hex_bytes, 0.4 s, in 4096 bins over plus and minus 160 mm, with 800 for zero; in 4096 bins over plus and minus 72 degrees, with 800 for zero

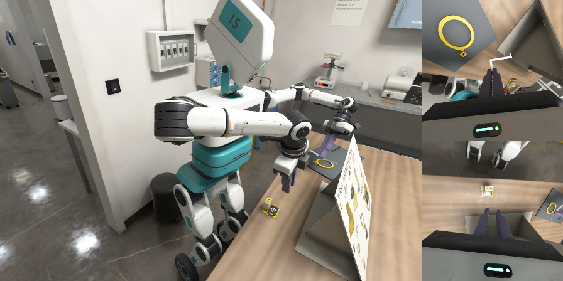R 272 473 528, 21 96 20, 63 -28 72, 22. L 530 532 808, -44 81 -40, 22 -33 -92, 4. Base. Camera 640, 1 50 86, 100 -3 0

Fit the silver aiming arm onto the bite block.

73BD2FA857047F1865D474049D3A6677E6C35C4FF0800800800
